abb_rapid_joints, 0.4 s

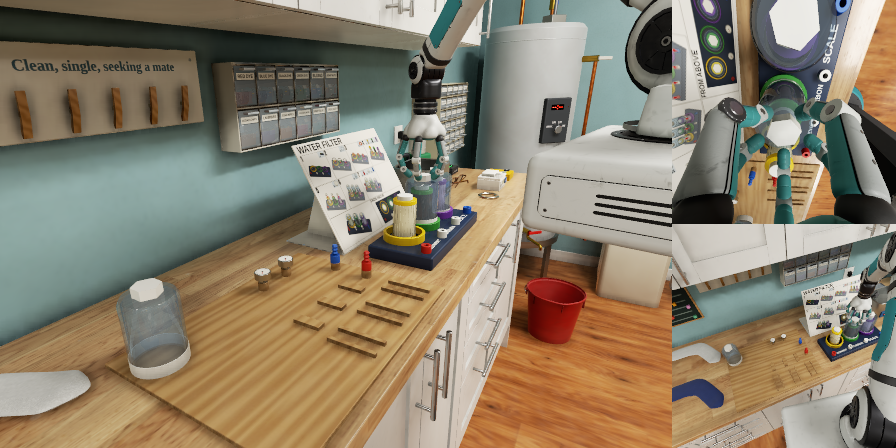R joints 28 43 89 0 48 -170, 588 -275 182, 0 0 -100, -79 62 0, 52, tips 0 -34 147, 32 -11 146, 20 28 147, -20 28 146, -32 -10 146. Torso joints 889. Base. Camera 20 645 416, 66 -68 -33, -72 -69 -3
MoveAbsJ [27.6,43.0,89.3,0.0,47.8,-169.6], vmax, fine, tool0;
g_MoveTo 52.5;
Set_thumb [0.0,-34.1,146.6];
Set_index [32.5,-10.8,146.3];
Set_middle [20.1,27.8,146.7];
Set_ring [-20.4,27.7,146.3];
Set_little [-32.2,-10.5,146.2];
Set_torso [889.4];
Set_base [0.0,0.0,0.0];

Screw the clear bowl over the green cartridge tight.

MoveAbsJ [27.6,43.3,89.3,0.0,47.5,-169.6], vmax, fine, tool0;
g_MoveTo 42.7;
Set_thumb [0.0,-28.3,146.6];
Set_index [29.0,-9.3,146.3];
Set_middle [17.0,23.8,146.7];
Set_ring [-17.9,24.7,146.3];
Set_little [-28.7,-9.5,146.2];
